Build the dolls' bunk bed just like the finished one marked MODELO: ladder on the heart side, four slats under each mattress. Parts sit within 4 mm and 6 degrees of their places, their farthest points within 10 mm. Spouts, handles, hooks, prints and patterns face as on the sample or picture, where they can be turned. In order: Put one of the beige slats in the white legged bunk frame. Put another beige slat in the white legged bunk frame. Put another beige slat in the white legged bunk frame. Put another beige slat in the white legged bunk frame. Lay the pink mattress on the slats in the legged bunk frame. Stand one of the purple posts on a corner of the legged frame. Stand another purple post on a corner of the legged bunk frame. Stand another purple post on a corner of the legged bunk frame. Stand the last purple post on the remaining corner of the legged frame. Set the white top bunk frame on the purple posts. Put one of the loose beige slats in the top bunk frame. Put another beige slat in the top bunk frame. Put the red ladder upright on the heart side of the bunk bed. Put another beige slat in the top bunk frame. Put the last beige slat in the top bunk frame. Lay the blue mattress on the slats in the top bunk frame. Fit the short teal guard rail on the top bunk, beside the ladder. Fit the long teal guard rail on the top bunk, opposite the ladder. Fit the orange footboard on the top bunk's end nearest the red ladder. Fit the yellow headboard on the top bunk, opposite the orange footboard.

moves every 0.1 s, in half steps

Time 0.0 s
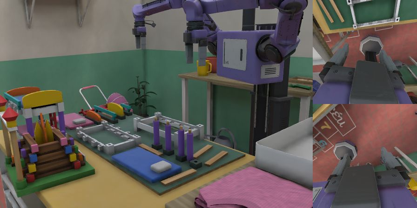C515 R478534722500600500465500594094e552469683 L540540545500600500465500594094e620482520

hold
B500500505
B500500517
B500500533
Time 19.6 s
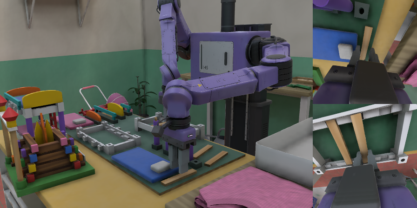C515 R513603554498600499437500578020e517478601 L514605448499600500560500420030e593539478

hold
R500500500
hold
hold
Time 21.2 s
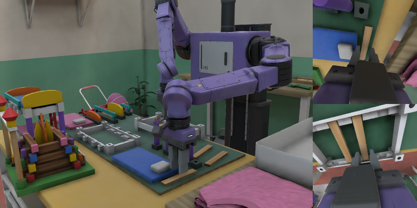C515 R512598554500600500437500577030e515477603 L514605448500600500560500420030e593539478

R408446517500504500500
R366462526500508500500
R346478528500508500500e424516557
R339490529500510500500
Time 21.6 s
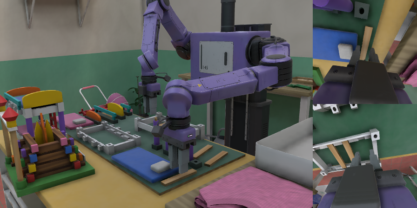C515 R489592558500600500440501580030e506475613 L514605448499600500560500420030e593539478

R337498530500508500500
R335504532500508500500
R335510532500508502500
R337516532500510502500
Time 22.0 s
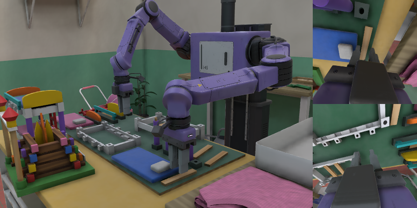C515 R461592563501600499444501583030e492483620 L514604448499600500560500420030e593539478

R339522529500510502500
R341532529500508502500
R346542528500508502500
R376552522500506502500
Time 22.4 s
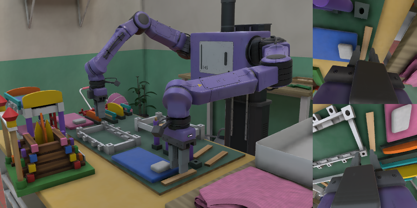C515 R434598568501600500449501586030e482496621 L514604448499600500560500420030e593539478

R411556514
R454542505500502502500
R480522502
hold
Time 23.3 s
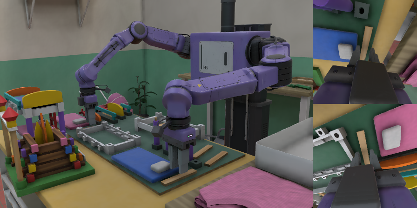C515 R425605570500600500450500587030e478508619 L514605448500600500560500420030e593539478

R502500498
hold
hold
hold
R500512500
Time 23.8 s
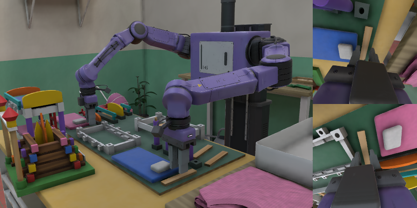C515 R425605569500600500450500587030e478508619 L514605448500600500560500420030e593539478

R500526500
R500536500
R500534500
R500524500
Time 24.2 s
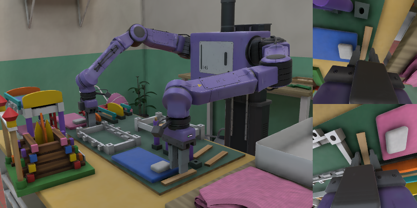C515 R425610569501600500450500587030e478511618 L514605448500600500560500420030e593539478

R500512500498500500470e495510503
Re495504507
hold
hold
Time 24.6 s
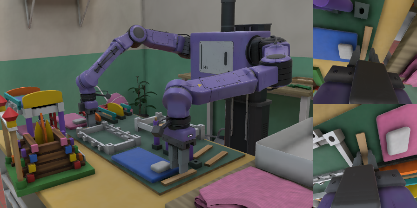C515 R425611569500600499450501587020e477512619 L514604448499600500560500420030e593538478

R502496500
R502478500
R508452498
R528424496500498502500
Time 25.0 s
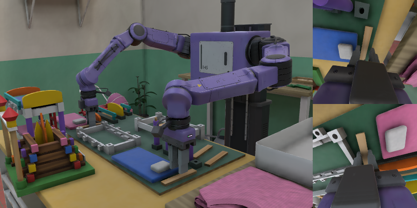C515 R426607569500600499450501587020e477509619 L514605448500600500560500420030e593539478

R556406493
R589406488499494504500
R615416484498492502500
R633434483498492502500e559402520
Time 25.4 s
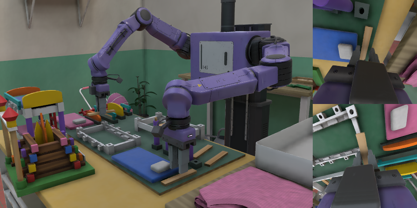C515 R441591567497600498447500585020e484492623 L514605448500600500560500420030e593539478

R641448481498492502500e562414514
R647464480497490505500e567424507
R651476479497490505500
R653488480496490503500
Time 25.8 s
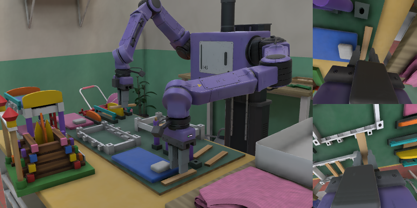C515 R466585563494600496442500582020e496478624 L514605448500600500560500420030e593539478

R653500479496490503500
R649520479496490503500
R637540482496492503500
R602558487498494502500
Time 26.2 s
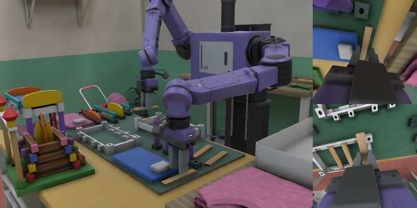C515 R491589560492599494438500579020e509471618 L515604448500600500560500420030e593539478

R564564493
R530550496
R512526500
hold
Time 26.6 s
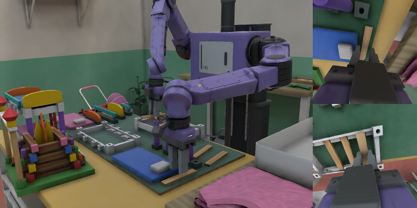C515 R497596559492599494437500578020e513473610 L514605448500600500560500420030e593539478

hold
hold
hold
hold
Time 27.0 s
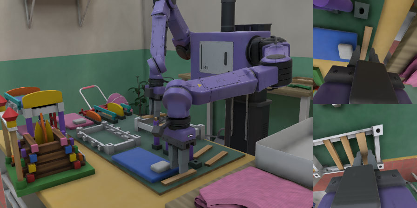C515 R497596559492599494437500578020e513473610 L514605448499600500560500420030e593539478

R498500500
R496500503
hold
hold
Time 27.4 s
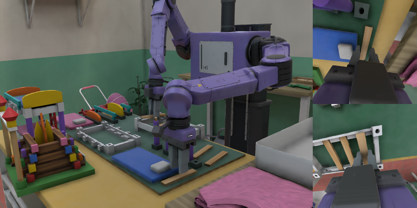C515 R496596560492599494437500578020e513473610 L514605448500600500560500420030e593539478

hold
hold
R502512500500498500500 L500514500
R502522502 L502526500
R505524503 L502536500
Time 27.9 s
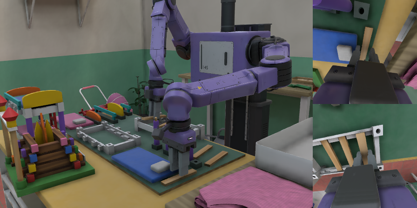C515 R497599560492599494437500577020e513474609 L515607448500600500560500420030e592539478

R505520505 L502534500
R505516505501500496500 L500522500
R503518504505500493500 L500512502500500500470
R500518502510500488500
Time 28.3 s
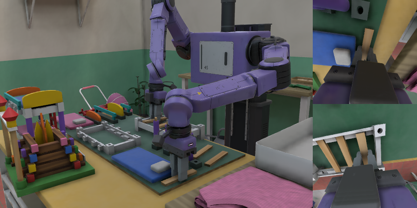C515 R497602560495600495437500577020e511476607 L515611448500600500560500420020e592541478

R500516500512500487500
R500510498508500490500
hold
L500502500
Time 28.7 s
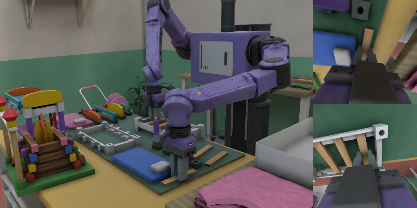C515 R497604560500600500437500577020e506479607 L515611448500600500560500420020e592541478

hold
hold
R500500500500500500510 L504478501
Re491502506 L513452505e522484489
R500500500 L542428518e559476478
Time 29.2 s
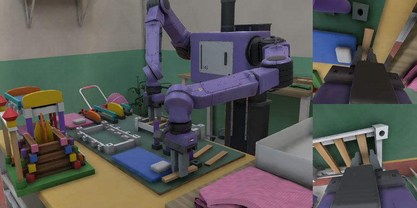C515 R497604560500600500437500578030e506479607 L516606449499600500560500420020e593540478

L575420536502500498500
L605424552
R500496500 L622432567503498495500
R500476500 L627444582
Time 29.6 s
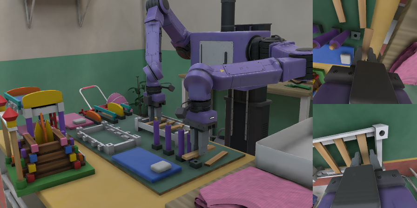C515 R497603560500600500437500577030e505480607 L533594458500600500560500420020e613534474

R495454503 L624452595505498495500e628478506
R466438511 L611460612505498493500e606484511
R430434519500500500530 L593464626505498493500e583490516
R393444526 L558470641505498493500
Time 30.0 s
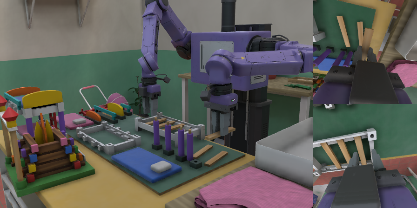C515 R490593562500600500437500578056e504476615 L552586477502600501561500421020e633530475

R368460533 L523478652507498493500
R356476536500502500500 L483490653
R352484537 L451498647505500493500
R352492537 L423508639505500495500e368500484
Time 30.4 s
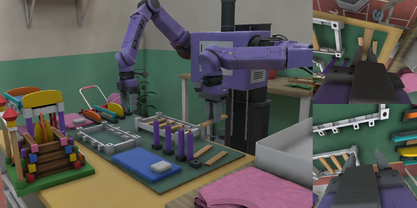C515 R466588568500600500437501578060e495478625 L548585503506600504562499421020e627528474

R352496537 L406516628e349504499
R353504539 L394526618504498497500e342512508
R353508539500502502500 L391536604504498499500
R353514539 L410550580
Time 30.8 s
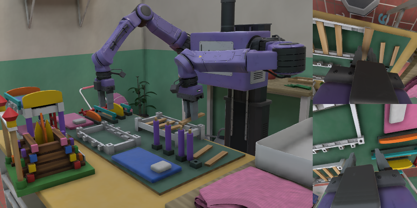C515 R440589574501600500438501578060e485487630 L531589522508599506562499422020e601529475

R354518536 L437558552
R358528534 L469544527
R368536532500502502500
R395548526 L496506503
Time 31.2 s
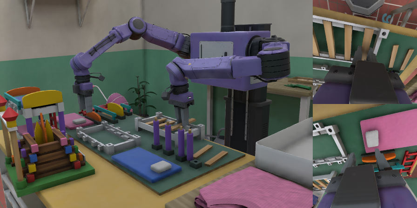C515 R416594581501600500438500579060e477503628 L525596527508600506562500422020e591533478

R428552517 L500502500500500500500
R462540506
R484522499
hold
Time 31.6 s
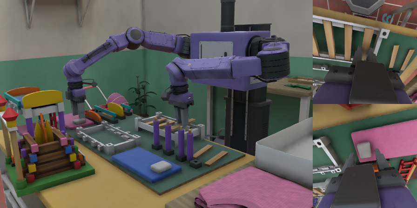C515 R409600582500600500439500579060e474514625 L525596527508599506562500422020e591533478

hold
hold
hold
hold
L500510500
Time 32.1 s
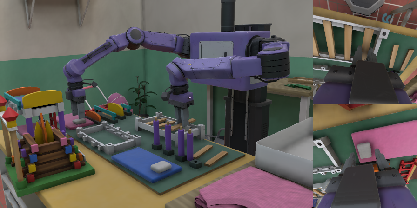C515 R409600582500600500439500579060e474514625 L525596527508599506562500422020e591533478

L498520498
L495524497
L493520495
L495516495496500503500e498516502
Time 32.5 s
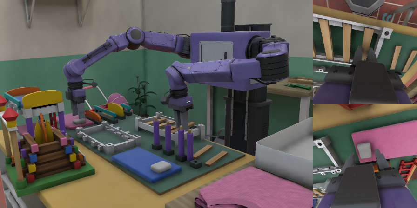C515 R409600582500600500439500579060e474514625 L524600527508599506562500422020e590535478

L498516498493500507500
L500516500490500512500
L502516502489500515500
hold
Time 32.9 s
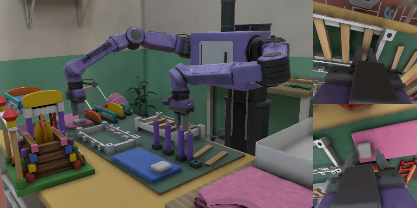C515 R409600582500600500439500579060e474514625 L524603527501600501562500422020e591537478

hold
L500502500
hold
hold
R502516500 L500500500500500500510
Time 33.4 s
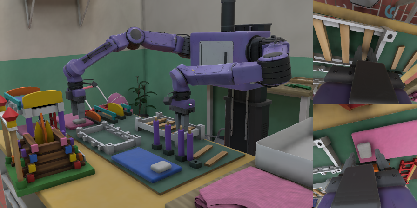C515 R409600582500600500439500579060e474514625 L524603527500600500562500422020e591537478

R502532500
R500540500
R500534500 L500500500
R500522498
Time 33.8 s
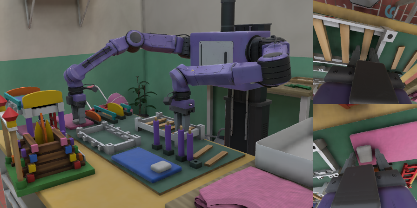C515 R409606582500600500439500579060e474518624 L524603527500600500562500422030e591537478

R500512498500500500468 L502496500
R500504500 L502476500
L501450496500496500500
L499420478500480500500e511452494
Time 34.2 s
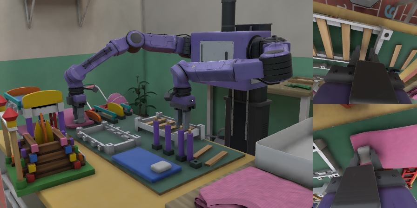C515 R409606582500600500439500579035e474519624 L525598526500600500563500423030e592535478

R498508500e500502502 L497402454500460500510e527444490
Re497506507 L498404423500436500500e544442487
L501416398502416500500e551446489
L502436383502402498500e557458488
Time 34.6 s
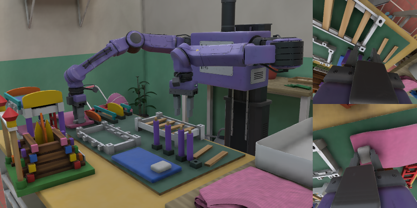C515 R409606582500600500439500579035e474519624 L525582513499600500588500453040e598525476

L501452377502398498500e551468491
L501466377500396498500e542472495
L501478377500396498500e534482497
L499486378498398500500
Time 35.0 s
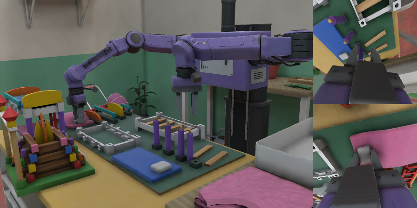C515 R409606582500600500439500579035e474519624 L525576491500600500599500514040e606520475

L500494382500402500500
L500512400500418500500
L501524426500438500500
L499524457498464500500
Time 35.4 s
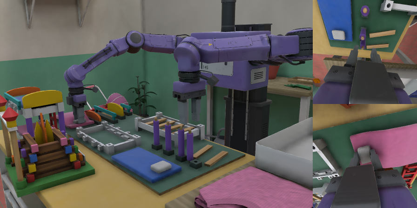C515 R409606582500600500439500579035e473519624 L526578475500600501581500558040e609519474

hold
hold
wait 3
L496502499
hold
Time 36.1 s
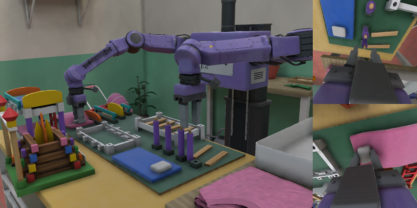C515 R409606582500600500439500579035e473519624 L526579473500600500579500561040e609519474

hold
hold
hold
Re496510509
Re495512517
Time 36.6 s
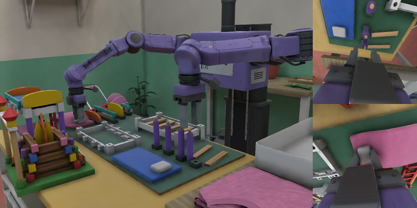C515 R409606582500600500439499579035e473519625 L526579473500600500579500561040e609519474

Re493518524 L496500501
Re491524526
Re492528528
R500494500
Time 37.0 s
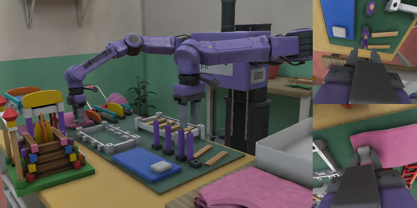C515 R409606582499600500439499579035e472522629 L525579474500600500579500561040e609519474

R500472500
R507438496
R524402489
R552386477
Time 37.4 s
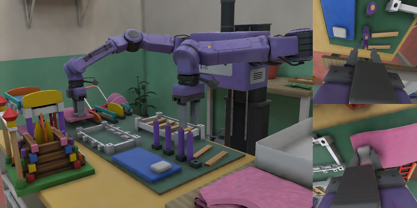C515 R411595581500600500439500579035e472517632 L525579473500600500579500561040e609519474

R582392463
R608414449e522418526
R626442439
R638466435
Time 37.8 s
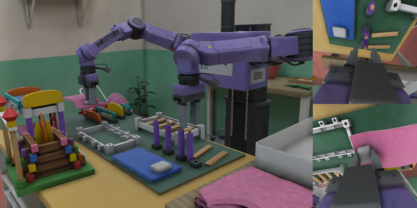C515 R429581572499600500439500579035e476502637 L525579473500600500579500561040e609519474

R643484433
R645496433e526456478
R645500431500498498500e526462468
R645500431e528466459
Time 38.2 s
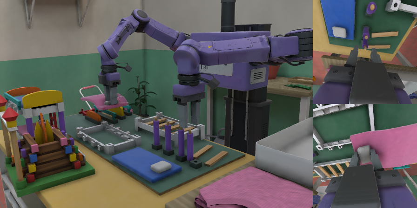C515 R454580560500600500438500579035e480494634 L525579473500600500579500561040e609519474

R645500431e533466450
R645500433e535470444
R645500431e540472437
R645500431e545476431
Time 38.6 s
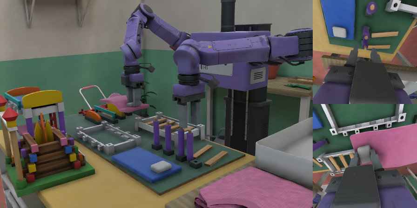C515 R479580548500600500438500579035e487488624 L525579473500600500579500561040e609519474

R643500432e550480428
R643500433e554484425
R643500433e558490425
R643500433e562496424
